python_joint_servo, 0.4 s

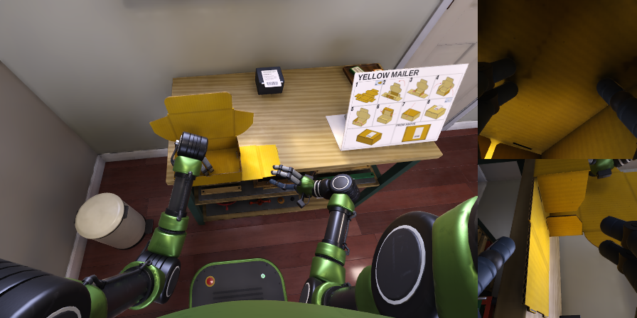R joints 29 -12 103 49 -92 -91, 446 -170 32, 45 90 -2, 0 2 100, 75, tips 0 -47 146, 12 45 146, -12 45 147. L joints -19 5 108 -24 -81 -130, 534 98 20, 6 -14 -99, 85 52 -2, 70, tips 0 44 145, 12 -43 146, -12 -43 147. Torso joints 529. Base. Head -5 59. Camera 97 -7 759, 51 -4 -86, -9 -100 0
right.servo_j([0.504, -0.201, 1.797, 0.853, -1.613, -1.588])
right.gripper.move(0.075)
right.move_thumb(0.000, -0.047, 0.146)
right.move_index(0.012, 0.045, 0.146)
right.move_middle(-0.012, 0.045, 0.147)
left.servo_j([-0.323, 0.089, 1.889, -0.421, -1.421, -2.270])
left.gripper.move(0.070)
left.move_thumb(0.000, 0.044, 0.145)
left.move_index(0.012, -0.043, 0.146)
left.move_middle(-0.012, -0.043, 0.147)
torso.move(0.529)
base.move(0.000, 0.000, 0.000)
head.move(-0.089, 1.030)

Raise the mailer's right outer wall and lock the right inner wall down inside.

right.servo_j([0.478, -0.169, 1.769, 0.849, -1.596, -1.566])
right.move_thumb(0.000, -0.048, 0.145)
right.move_middle(-0.012, 0.044, 0.147)
left.servo_j([-0.319, 0.084, 1.869, -0.410, -1.408, -2.267])
left.move_thumb(0.000, 0.044, 0.146)
left.move_index(0.012, -0.043, 0.148)
